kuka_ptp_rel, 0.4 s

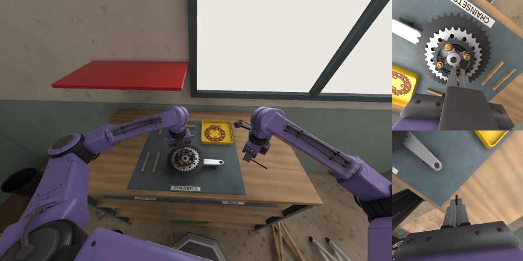R joints 79 41 108 108 -48 -129 -131, 470 -129 124, 0 0 -100, 89 -45 0, 4. L joints 77 49 104 112 -54 -121 -50, 463 166 88, -1 0 -100, -46 89 1, 9. Torso joints 730. Base. Head 13 46. Camera 129 17 597, 68 15 -72, 22 -98 0

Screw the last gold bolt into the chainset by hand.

R: PTP_REL {A1 -0.16, A2 0.01, A3 0.02, A4 0.02, A5 -0.19, A6 0.08, A7 -0.07}
R: GRIP(0.0)
L: PTP_REL {A1 -7.60, A2 -1.91, A3 8.45, A4 -0.04, A5 0.45, A6 -7.50, A7 -47.52}
L: GRIP(0.5)
SET_torso({t1 1.0})
